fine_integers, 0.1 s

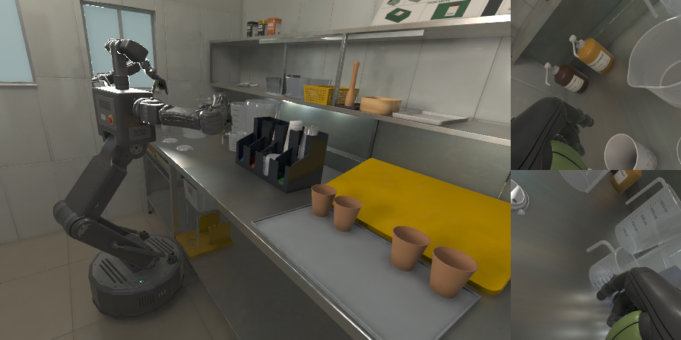R 423 -278 157, 12 -12 -99, 69 73 0, 55, tips 15 -1 124, 15 95 125, 6 43 74, -10 40 66, -21 39 59. L 487 451 297, 3 17 -99, -100 9 -1, 69, tips 15 12 123, 15 -101 125, 6 -43 74, -9 -41 66, -21 -39 59. Base. Camera -588 -1341 512, 72 59 -36, 65 -76 6
42345,-27752,15714,11058,27727,-964,5549,1492,-146,12424,1502,9473,12533,624,4332,7449,-970,4021,6622,-2148,3916,5948,48712,45056,29706,-20256,22177,1629,6890,1517,1183,12306,1508,-10078,12523,601,-4336,7392,-943,-4056,6574,-2125,-3894,5924,0,0,0

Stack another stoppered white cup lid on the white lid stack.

42752,-22177,14969,10300,27910,-893,5511,1498,-101,12379,1506,9477,12501,625,4333,7461,-970,4018,6600,-2129,3918,5953,48718,45067,29691,-20264,22188,1626,6906,1510,1196,12353,1498,-10501,12353,603,-4365,7373,-948,-3981,6515,-2066,-3907,5870,-1,-2,2
